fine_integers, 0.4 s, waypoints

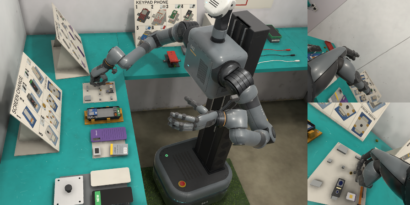R 538 -304 26, -5 2 -100, 93 -37 -5, 0, tips 17 39 107, 24 51 109, 6 44 71, -13 40 63. L 393 318 380, 60 -79 10, -80 -60 -1, 96, tips 17 13 122, 29 -106 123, 6 -107 125, -18 -107 121. Base. Camera 855 1019 1164, -33 -66 -68, -92 39 7
53780,-30448,2560,-25604,-17452,449,0,1703,3940,10720,2432,5131,10852,560,4403,7067,-1319,4023,6278,39251,31802,38016,15750,-7905,17400,9600,1685,1265,12195,2906,-10595,12350,560,-10687,12460,-1800,-10704,12098,0,0,0

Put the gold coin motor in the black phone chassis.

53507,-29278,1901,-25599,-17452,451,395,1703,3228,10772,2534,6048,10901,560,4402,7480,-1319,4024,6673,39246,31814,38012,15748,-7905,17401,9600,1683,1261,12196,2905,-10594,12350,560,-10686,12460,-1800,-10705,12098,-4,-1,0
